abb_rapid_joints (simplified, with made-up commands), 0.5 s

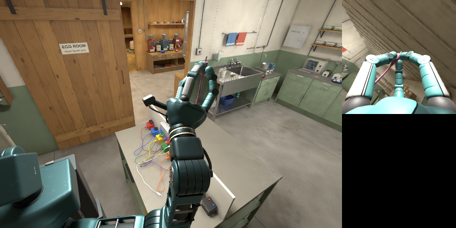R joints -58 99 77 100 -72 35, 141 461 1822, -35 61 71, 93 12 35, 10, tips 0 -14 152, 10 5 151, -13 8 153. Torso joints 704. Base. Camera 420 197 1943, -70 45 -56, 52 85 3
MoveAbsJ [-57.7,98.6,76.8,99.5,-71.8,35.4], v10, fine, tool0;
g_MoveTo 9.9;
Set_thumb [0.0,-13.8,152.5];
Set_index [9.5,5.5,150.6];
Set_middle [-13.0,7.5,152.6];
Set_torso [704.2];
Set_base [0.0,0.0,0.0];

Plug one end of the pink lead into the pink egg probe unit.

MoveAbsJ [-57.6,98.5,77.0,99.6,-71.8,35.5], v150, fine, tool0;
g_MoveTo 0.0;
Set_thumb [0.0,-10.2,151.4];
Set_index [9.6,6.0,150.7];
Set_middle [-9.7,3.3,150.5];
Set_torso [653.0];
Set_base [-0.1,0.0,0.0];
